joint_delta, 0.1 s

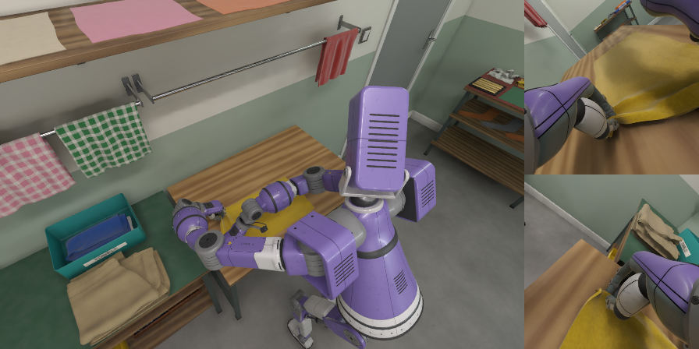R joints 85 -12 -91 71 64 -49 -8, 362 282 13, 1 -1 -100, 0 100 -1, 1, tips 15 43 119, 20 60 123, 4 60 123, -12 62 122. L joints 89 46 -84 53 133 -71 -101, 532 257 16, 0 -16 -99, 0 99 -16, 0, tips 17 -46 122, 19 -60 126, 4 -53 124, -13 -51 122. Torso joints 437. Base. Camera -79 496 1052, 52 -41 -75, -60 -80 2

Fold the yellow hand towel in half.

R498502498500498500501499t502515494i500486495m500496499r500496500 L499497500495500500499500t504471483i501524490m501508496r500500500 B500500500
